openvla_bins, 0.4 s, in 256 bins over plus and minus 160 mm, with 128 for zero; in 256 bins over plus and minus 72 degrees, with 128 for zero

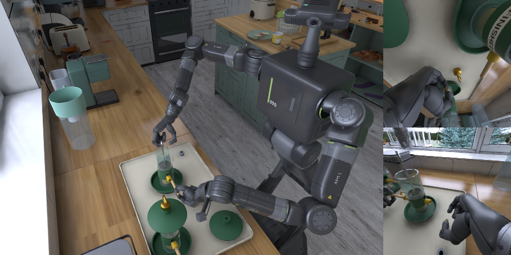R -107 84 1154, 23 97 8, -94 24 -26, 12, tips 18 28 106, 18 66 107, 6 44 74, -10 41 66, -21 39 60. L -59 235 983, -86 -22 47, -19 -72 -67, 1, tips 18 -34 107, 19 -55 108, 7 -44 64, -10 -42 57, -21 -41 52. Base. Camera 860, -3 -78 -62

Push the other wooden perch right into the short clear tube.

129 138 135 128 128 128 12 128 132 128 129 125 128 128 128 128 128 128 128 128 128 128 126 128 131 127 127 127 0 128 128 128 128 128 128 128 128 128 128 128 128 128 128 128 128 128 128
